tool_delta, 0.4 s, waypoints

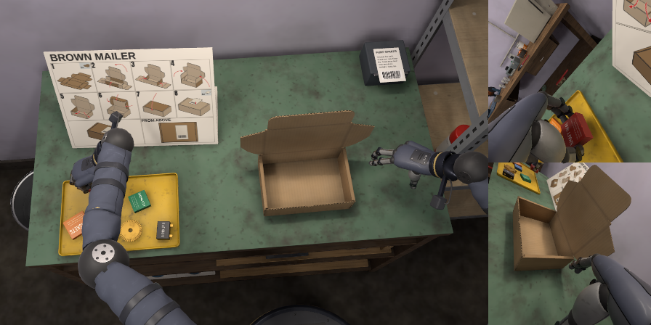R 389 1144 413, -7 100 5, -82 -9 56, 96, tips 15 -12 123, 24 105 124, 7 106 125, -10 40 66, -21 39 60. L -393 1205 403, 1 98 -21, 100 0 7, 41, tips 15 -18 124, 24 -73 125, 7 -73 125, -10 -41 58, -22 -41 52. Base. Camera 1266, 0 93 36, 100 0 0

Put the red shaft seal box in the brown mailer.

R500500500500500500499t500501500i500500500m500500500r500500500l500500500 L493521478504500519485t501489499i499505499m500506498r499499498l500499499 B500500500
